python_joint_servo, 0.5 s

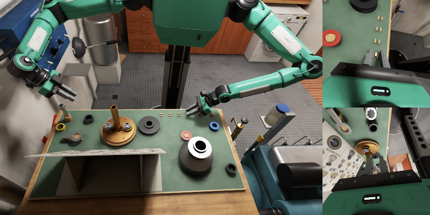R joints 13 78 -21 93 -63 85 -94, 461 -479 1098, -8 63 -77, -99 -13 0, 20. L joints 57 51 -110 122 -140 20 6, 354 71 937, 9 -71 -70, -99 -13 1, 22. Torso joints 835. Base. Camera 980 -78 1685, -65 0 -76, -7 100 6
right.servo_j([0.229, 1.355, -0.367, 1.630, -1.097, 1.477, -1.644])
right.gripper.move(0.020)
left.servo_j([0.997, 0.895, -1.925, 2.131, -2.440, 0.355, 0.103])
left.gripper.move(0.022)
torso.move(0.835)
base.move(0.000, 0.000, 0.000)

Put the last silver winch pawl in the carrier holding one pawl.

left.servo_j([1.015, 0.902, -1.924, 2.152, -2.424, 0.370, 0.103])
left.gripper.move(0.000)
